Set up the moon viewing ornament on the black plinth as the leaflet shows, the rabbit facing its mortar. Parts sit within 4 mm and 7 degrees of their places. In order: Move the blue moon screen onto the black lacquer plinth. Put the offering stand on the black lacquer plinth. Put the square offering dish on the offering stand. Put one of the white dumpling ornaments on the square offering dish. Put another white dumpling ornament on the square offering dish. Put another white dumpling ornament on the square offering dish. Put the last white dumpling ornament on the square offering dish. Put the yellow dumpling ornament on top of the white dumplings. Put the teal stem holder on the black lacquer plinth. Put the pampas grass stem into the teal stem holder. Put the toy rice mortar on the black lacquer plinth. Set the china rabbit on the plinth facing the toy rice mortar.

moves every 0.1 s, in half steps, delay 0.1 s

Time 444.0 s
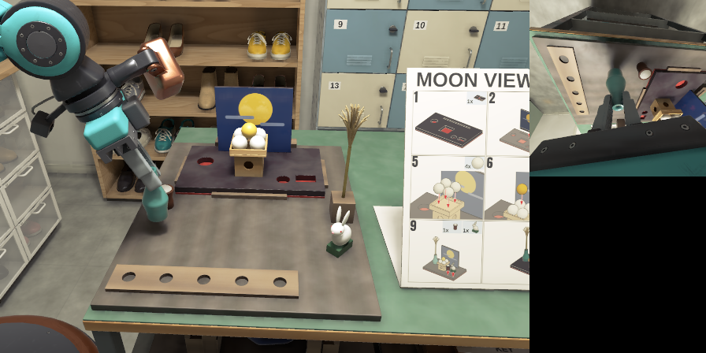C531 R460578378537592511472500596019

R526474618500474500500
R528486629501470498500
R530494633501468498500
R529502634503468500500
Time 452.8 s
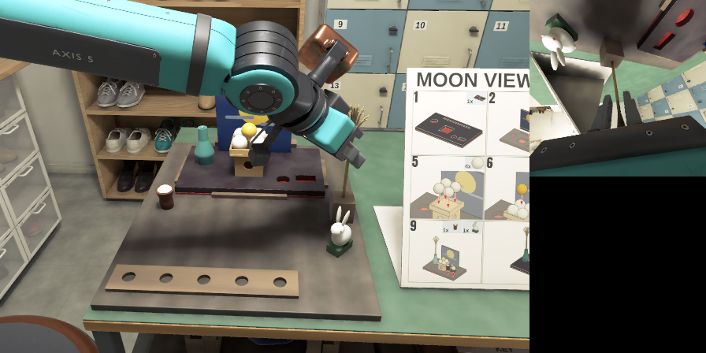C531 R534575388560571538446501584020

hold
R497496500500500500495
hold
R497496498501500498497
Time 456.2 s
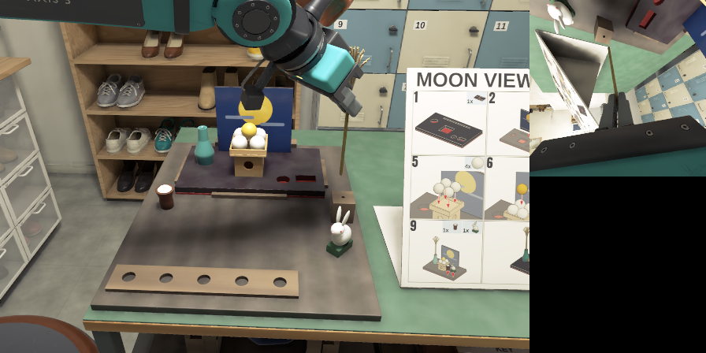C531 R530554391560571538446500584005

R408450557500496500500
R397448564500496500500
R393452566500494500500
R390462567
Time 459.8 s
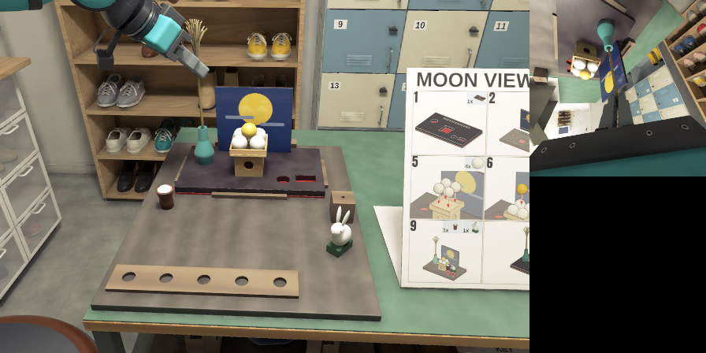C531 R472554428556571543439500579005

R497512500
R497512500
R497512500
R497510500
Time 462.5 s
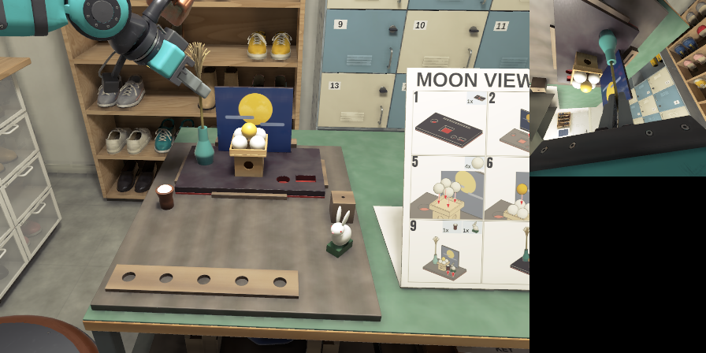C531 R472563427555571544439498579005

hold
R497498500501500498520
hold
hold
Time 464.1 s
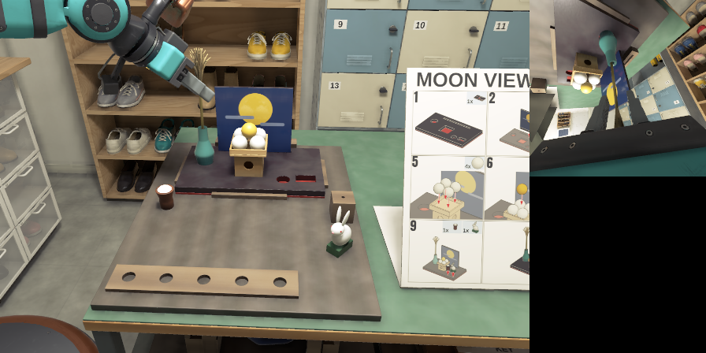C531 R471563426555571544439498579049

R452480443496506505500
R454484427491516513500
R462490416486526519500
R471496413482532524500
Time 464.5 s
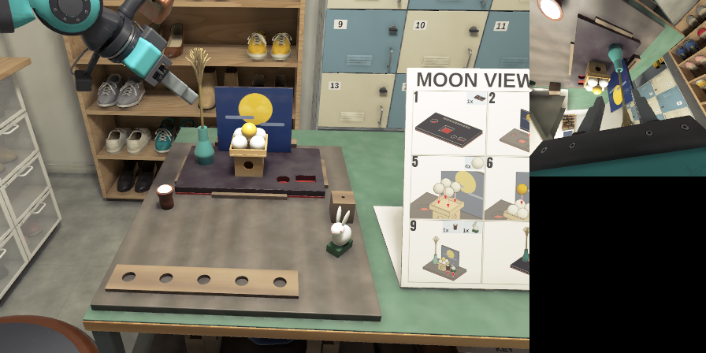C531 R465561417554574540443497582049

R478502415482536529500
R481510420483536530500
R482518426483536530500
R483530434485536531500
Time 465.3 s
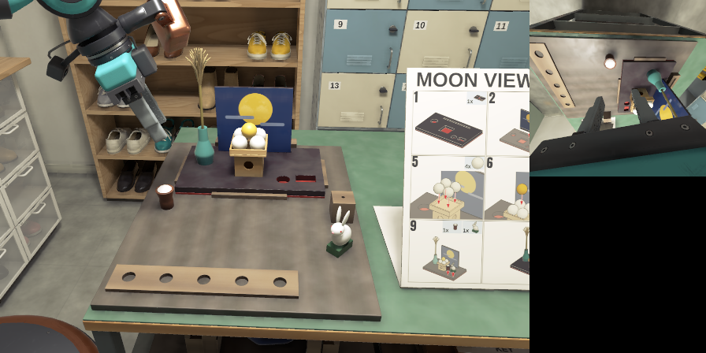C531 R459568395535593509480499598049

R490572490494534533500
R491574496497534532500
R491574499496530529500
R493566500498524523500
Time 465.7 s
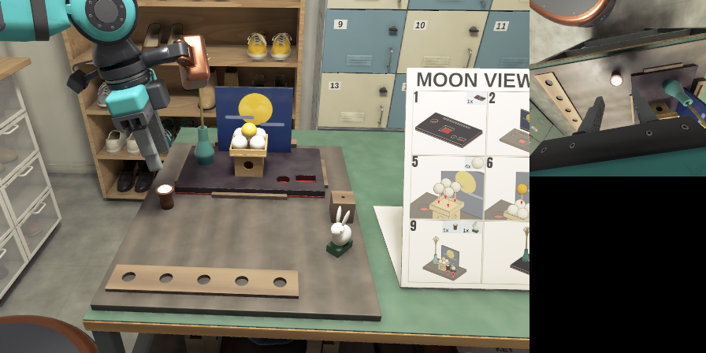C531 R457582393516599500502499600049

R493554500498516516500
R496534499
R496516499500504503500
hold
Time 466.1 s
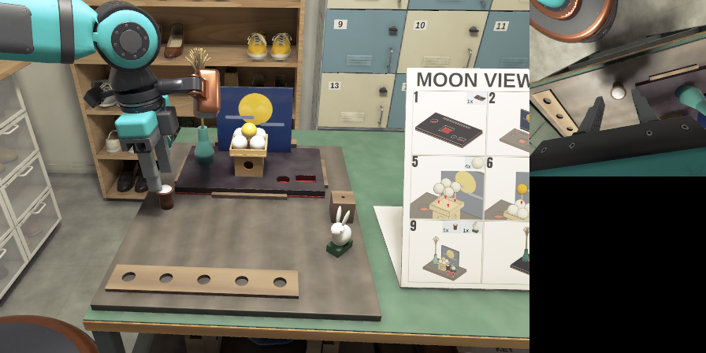C531 R457589393509600499509500600049

hold
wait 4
R502512501
R504526501502500501500
R504536501
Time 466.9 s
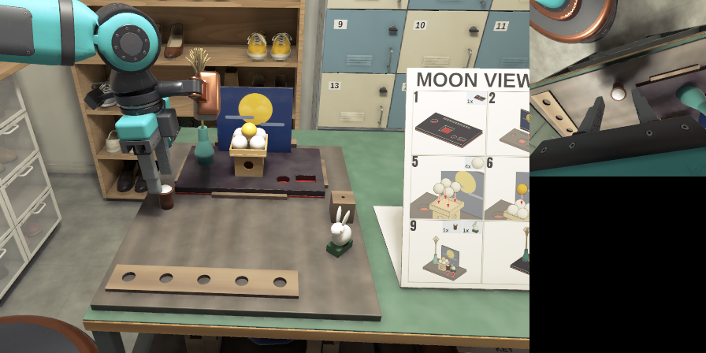C531 R457590393509600499509500600049

R502534501
R500522500
hold
hold
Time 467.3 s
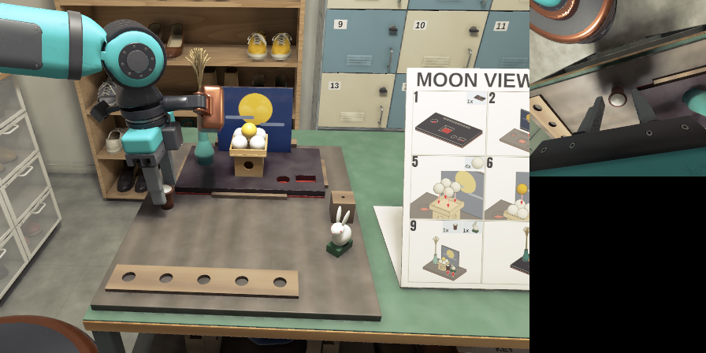C531 R458596393508600500509500600049

hold
R497498500
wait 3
R497498500
hold
hold
R499498502500500500477
hold
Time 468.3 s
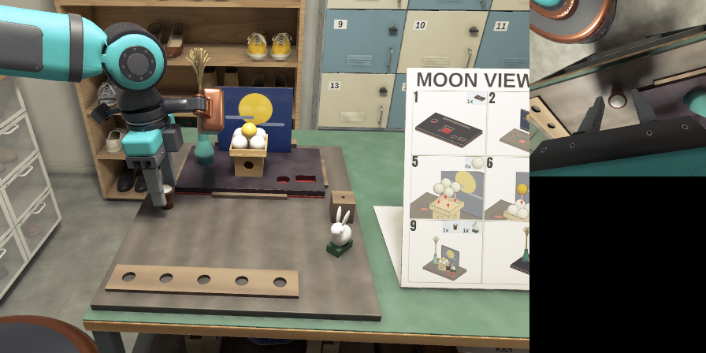C531 R457596394508600500509500600049

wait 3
R498498499500500500494
hold
hold
R497482500
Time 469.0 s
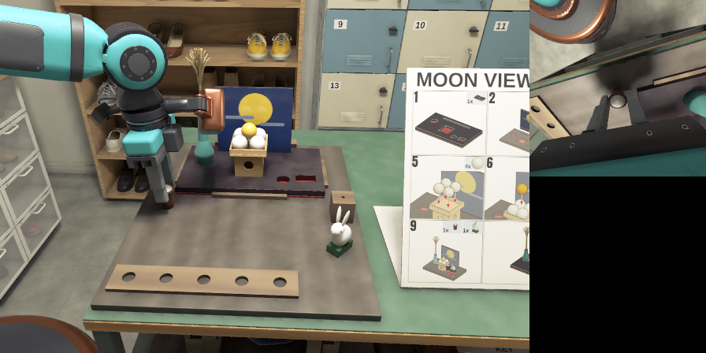C531 R458596394508600500509500600030

R498468496
R503460482
R509464467
R520476455
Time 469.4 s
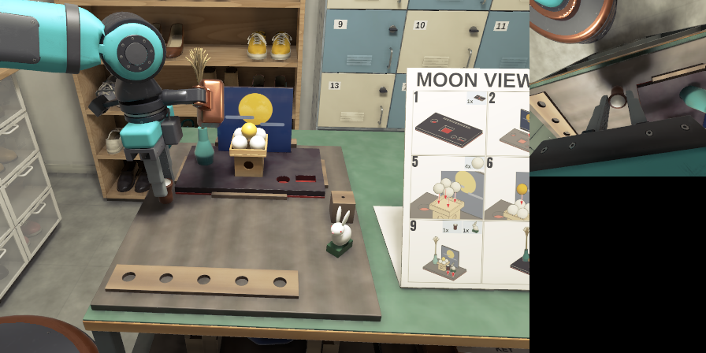C531 R458591392508600500509499600030

R531488453
R557494465498498499500
R583494484
R610492508
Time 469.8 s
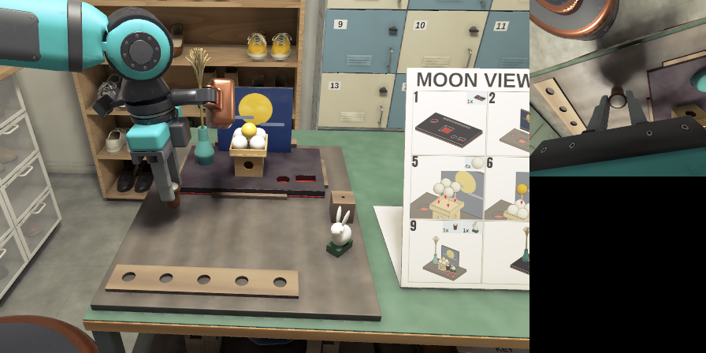C531 R466589385508600500508500600030

R626492524498498499500
R632492536500496500500
R634492540
R632492546501496498500
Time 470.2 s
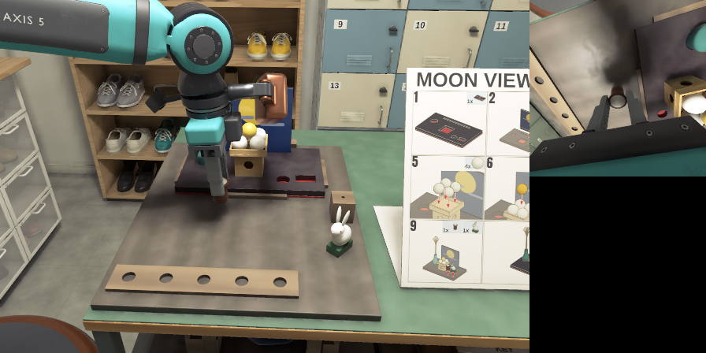C531 R485589389508600499507500600030

R629492551
R612492556500496497500
R587494560
R548496564
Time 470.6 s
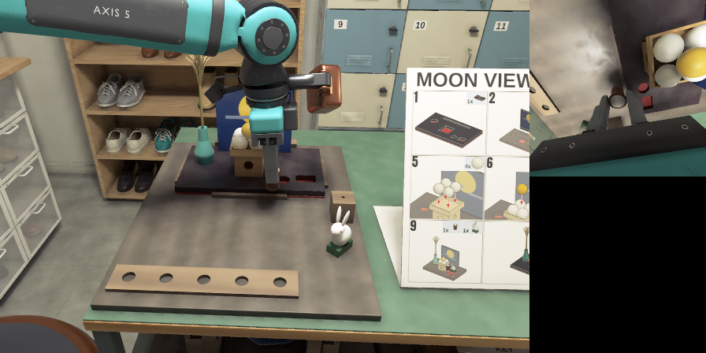C531 R507588399508600499505500600030

R516500563
R495508555
R490518542
R490516525502498501500
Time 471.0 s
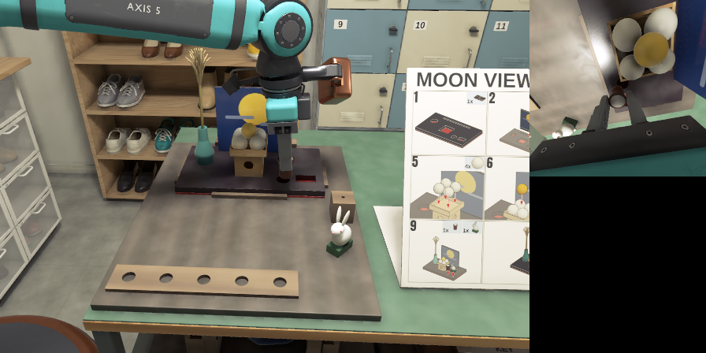C531 R509588408509600499505501600030

hold
hold
hold
R498498499
hold
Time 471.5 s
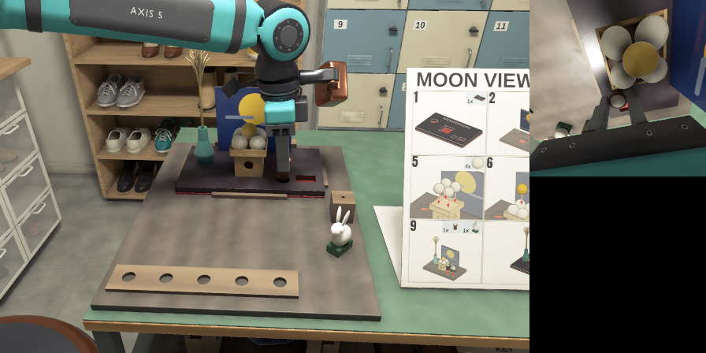C531 R508590410508600500504500600030

hold
hold
hold
R497496498
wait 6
R498498499500500497500
R498502499
R498506499
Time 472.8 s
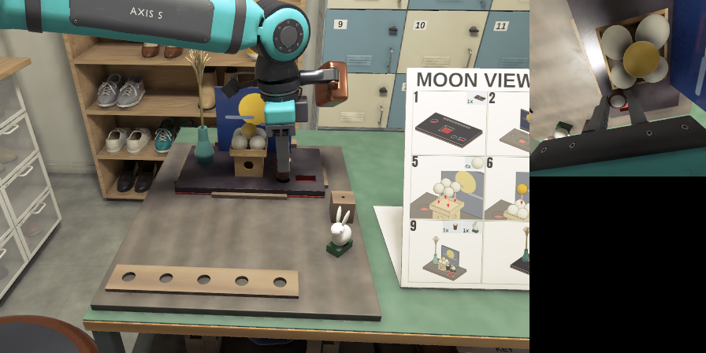C531 R508591410509600500504500600030

R498510499
R498510499
R498510499
R498510499
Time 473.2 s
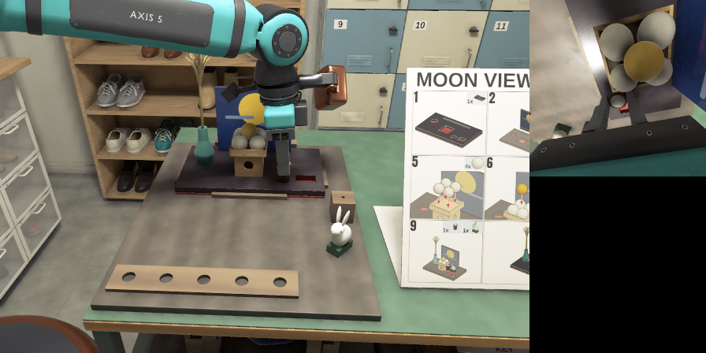C531 R508593410509600500504500600030

R498510499
R497510498
R496508499
hold
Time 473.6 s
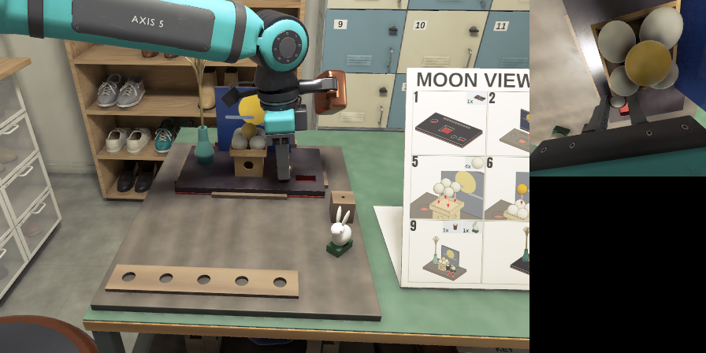C531 R508595410509600500504500600030

hold
hold
R498500499500500500521
hold
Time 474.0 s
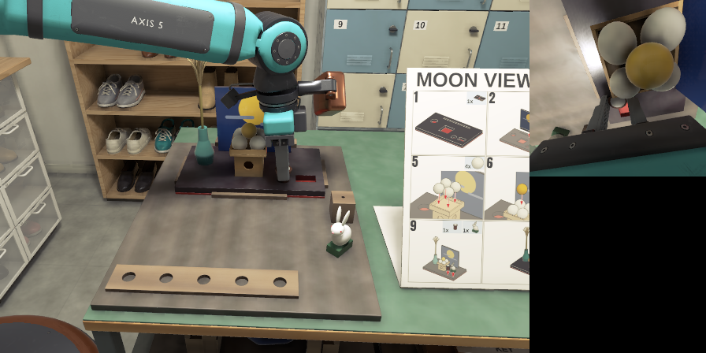C531 R508595410509600500504500600042

hold
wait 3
R496482499
R497466498
R501452486501496498500
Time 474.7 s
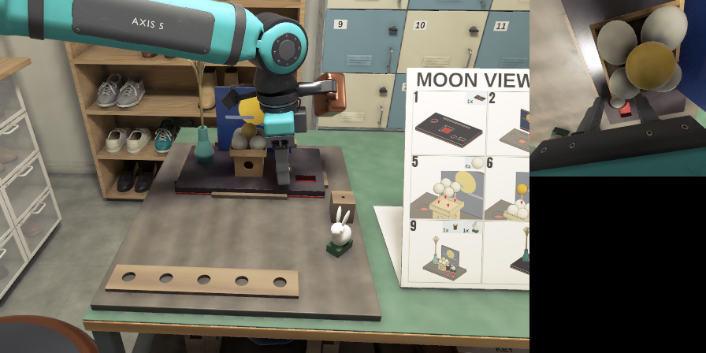C531 R508595410509600499504500600051

R508448471500490497500
R516446450501478496500
R525446434500468493500
R528450424500458493500
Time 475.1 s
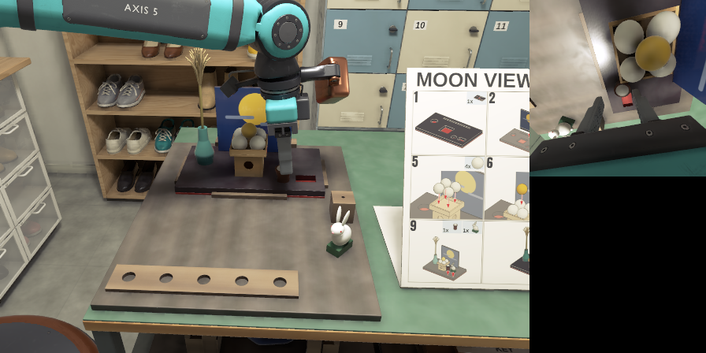C531 R510586405511599500497500600051

R529454422501454491500
R528460424501454491500
R528466424501454491500
R528472424503454492500
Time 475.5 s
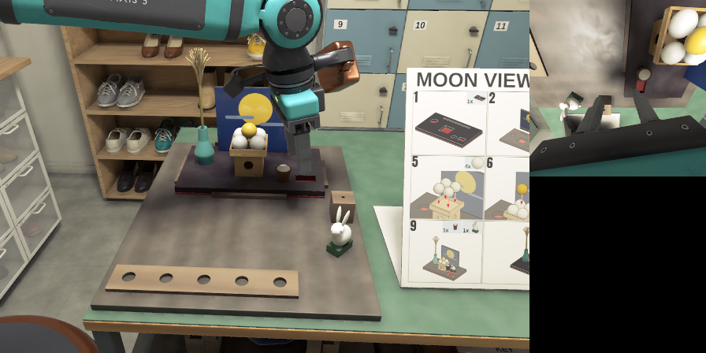C531 R515580392515599504472500596051

R529478422503452492500
R530482421503452492500
R532488417503454492500
R531496416505456494500
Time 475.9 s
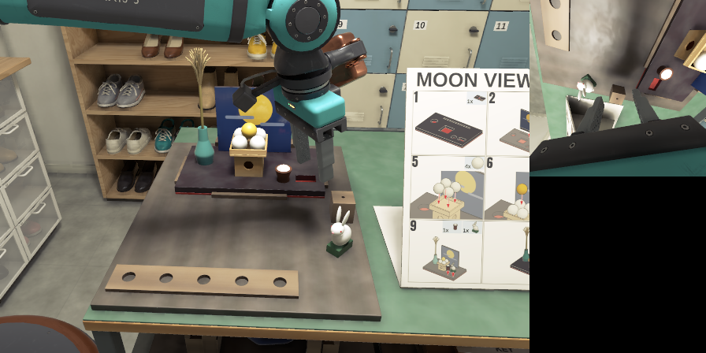C531 R519576381517598510450500587051

R531504419505460494500
R526514433504470495500
R519520452502480497500
R510518473
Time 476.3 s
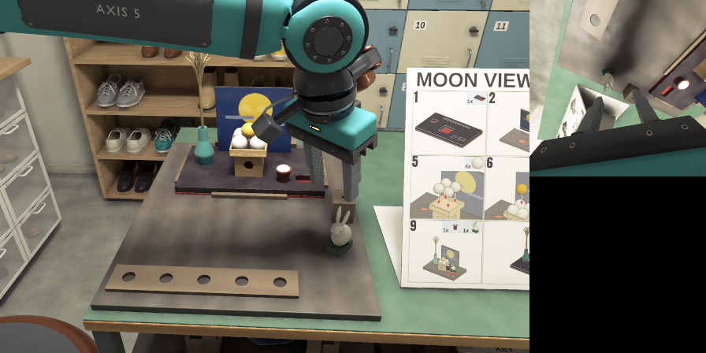C531 R525577369517597516431500573051

hold
R499502494498498499500
hold
hold
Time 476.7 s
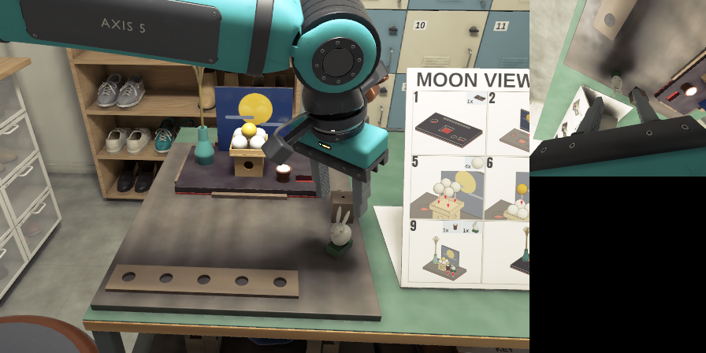C531 R526580365517597517428500569051

hold
hold
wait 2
R499512502500500500493
R502530504
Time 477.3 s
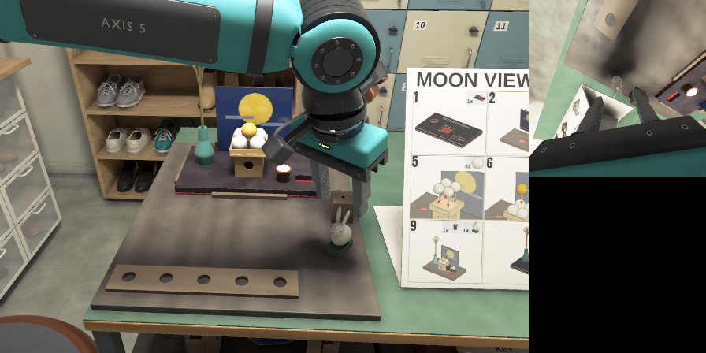C531 R527580365517597517428501569044

R505552506502502501500
R507564507
R505568506
R503566507
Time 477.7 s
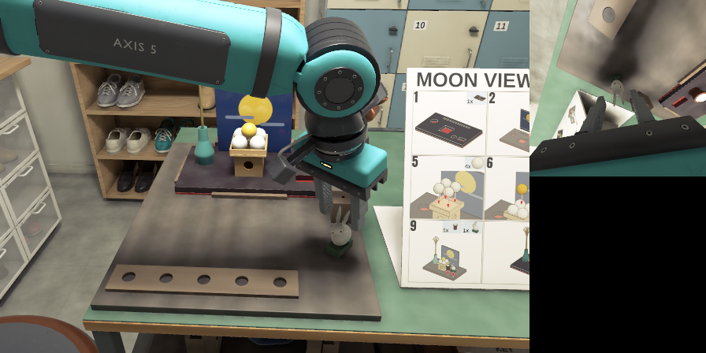C531 R528590366516597517428500570044

R502550504
R500534503
hold
hold
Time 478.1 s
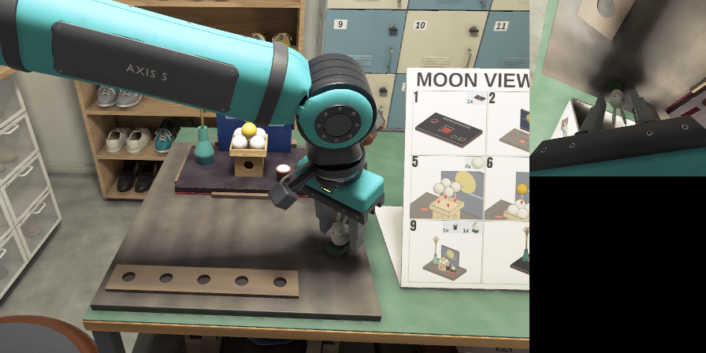C531 R529597367516597517428500570044

hold
R498498499
hold
hold
R498498499500500500476
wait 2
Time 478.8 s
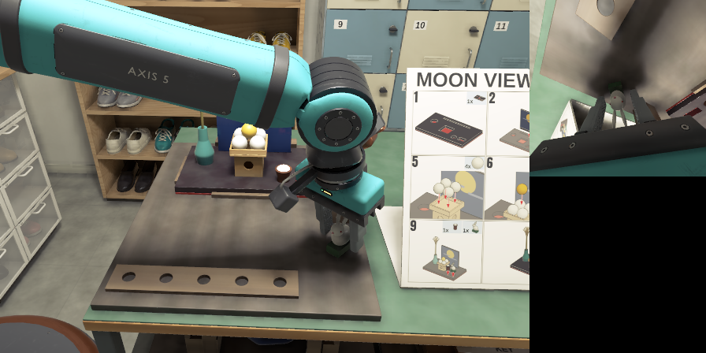C531 R529597367516597517428500570041

hold
hold
R497496500500500500494
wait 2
R497482498
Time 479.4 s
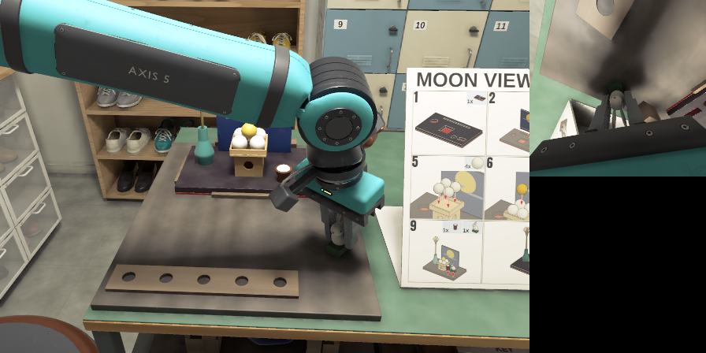C531 R529597367516597517428500570025

R496466499
R489446509501504498500
R479434522501512498500
R465420539500524500500
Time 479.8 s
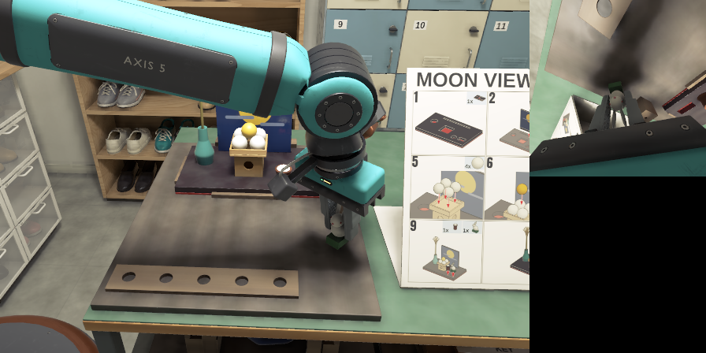C531 R528591369517597517430500571025

R454410551500534500500
R447404560500542500500
R446410565500546500500
R450426573500546500500
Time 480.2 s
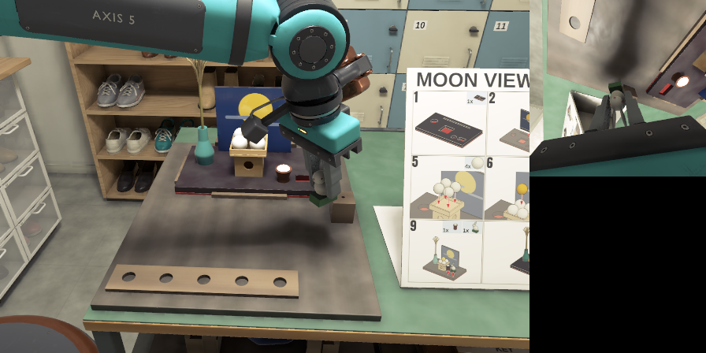C531 R521578376520597514444500583025

R459450581500546500500
R474480587501546498500
R488512592501546498500
R503544591500546500500
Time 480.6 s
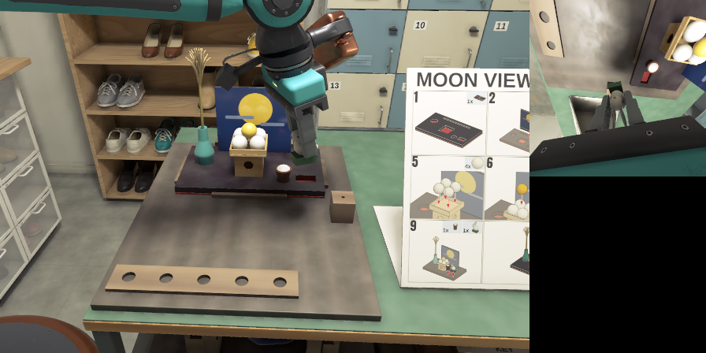C531 R515571391523597507471500596025

R513566588500546500500
R519578583500544500500
R518580574501538498500
R514572557501530498500
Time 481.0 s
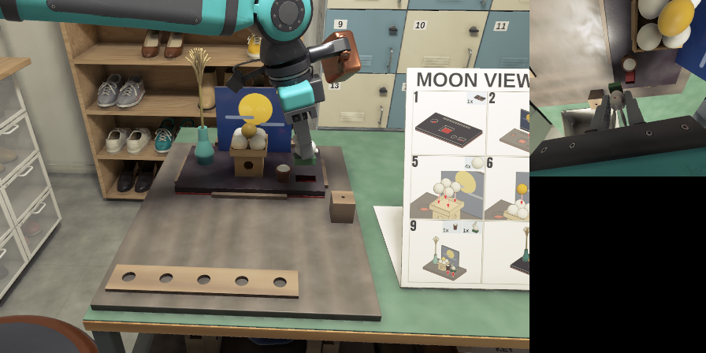C531 R518583405524597501495500600025

R509556539501520498500
R505534521
hold
hold
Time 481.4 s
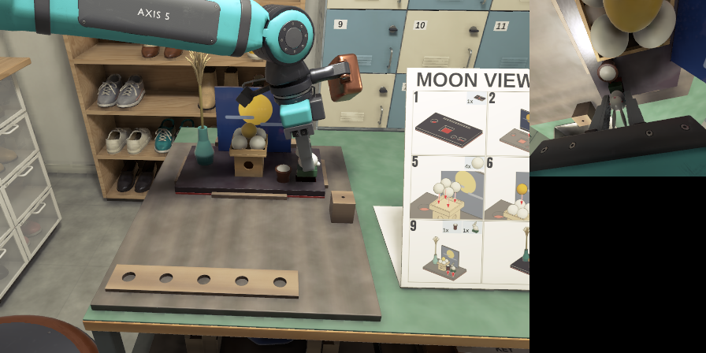C531 R520591410524597499504500600025

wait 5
R496498499
R496500499
R496504499
R496508499
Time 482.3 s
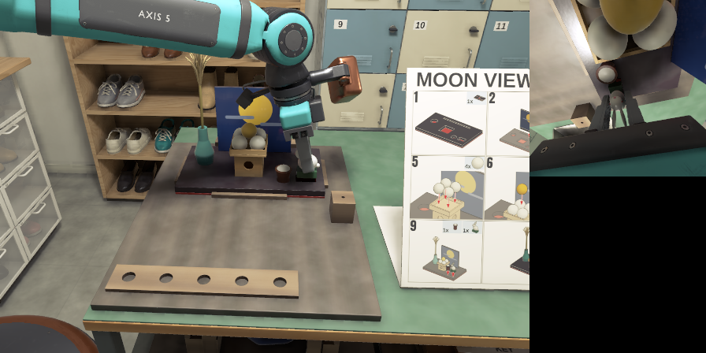C531 R519592411524597499504500600025

R496510499
R496510499
R498510499
R498510499
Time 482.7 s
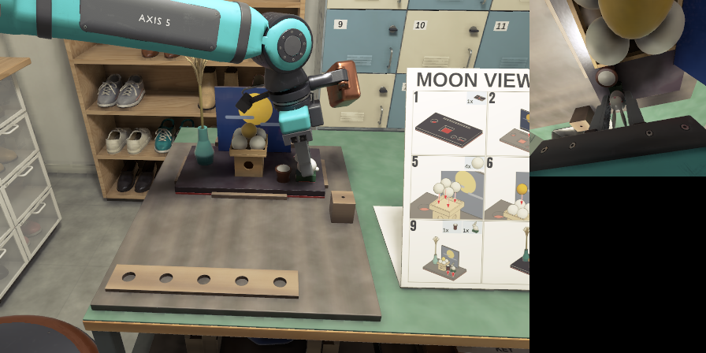C531 R519594411524597499504500600025

R498510499500498503500
R498510499
R497508498
R497504498500500500500
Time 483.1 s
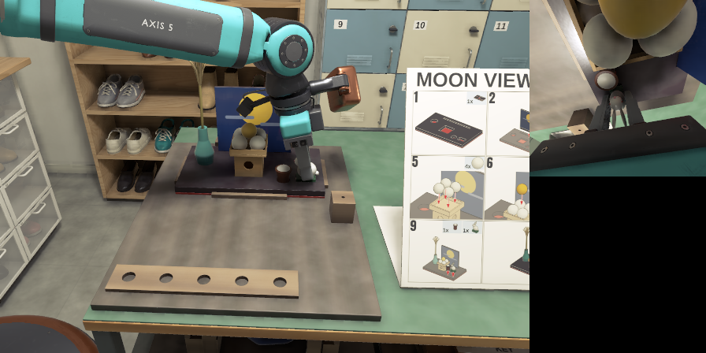C531 R519596411523597500503500600025

hold
hold
hold
R497500500500500500510
R497500500500500500506
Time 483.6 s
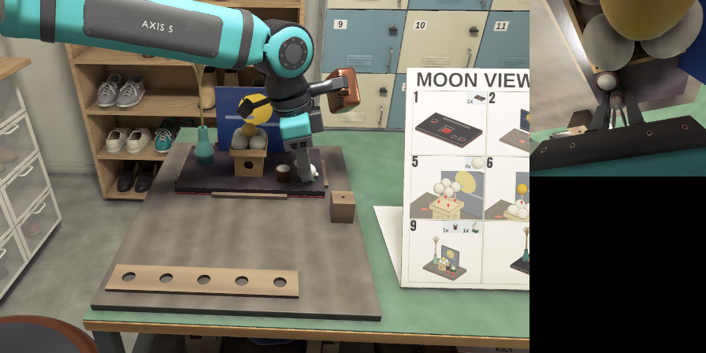C531 R519596410523597500504500600025

hold
R498496499
hold
hold
